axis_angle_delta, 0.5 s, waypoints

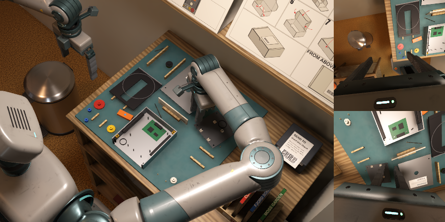R 607 -127 84, -1 1 -100, 50 87 0, 34. L 436 250 186, 0 -1 -100, 0 -100 1, 128. Base. Camera -27 -510 1331, 40 32 -86, 67 -74 3

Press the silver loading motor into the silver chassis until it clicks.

right position: 10.2 -8.9 -1.9; rotation: -0.01 -0.01 -1.00 34.1
left position: 0.0 0.0 0.0; rotation: 0.97 0.25 -0.04 0.1
